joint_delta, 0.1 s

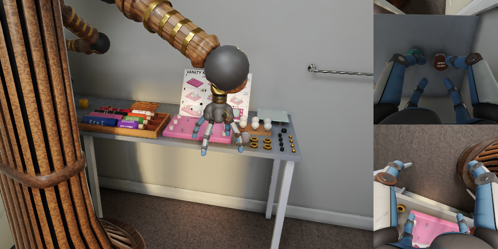R joints 99 66 -122 120 53 -77 -57, 410 -458 95, 0 0 -100, 0 100 0, 195, tips 0 -110 179, 109 0 179, 0 109 179, -109 0 179. L joints -3 55 96 94 -55 -85 -117, 453 682 110, -2 4 -100, -91 41 4, 73, tips 0 46 179, 46 0 179, 0 -46 179, -46 0 179. Torso joints 500. Base. Camera -580 -943 653, 77 50 -40, 55 -84 2

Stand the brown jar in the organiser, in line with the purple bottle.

R500500500500501500500500t500500500 L546500490457509501495501t500500500i500500500m500499500r500500500 B500500500
